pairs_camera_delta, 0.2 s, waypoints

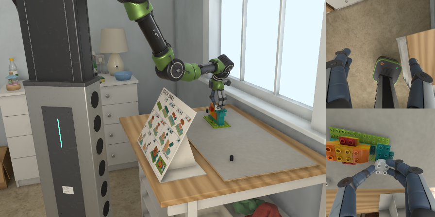R 292 -16 1696, 7 98 20, 44 15 -89, 21, tips 0 -19 143, 12 19 146, -12 20 146. L -434 -159 1801, -1 87 49, 100 4 -5, 126, tips 0 75 145, 12 -74 147, -12 -74 147. Base. Camera 634, -4 -95 -30

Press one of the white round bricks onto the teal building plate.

R: position x=+1 y=+4 z=+1 rotation rx=-0.5 ry=-0.4 rz=-0.3 grip=-15 thumb thumb_x=+0 thumb_y=+28 thumb_z=-13 index index_x=+0 index_y=-25 index_z=-11 middle middle_x=+0 middle_y=-26 middle_z=-11 | L: position x=+0 y=+0 z=+0 rotation rx=-0.1 ry=+0.0 rz=+0.0 | base forward=+0 left=+0 turn_left=+0.0
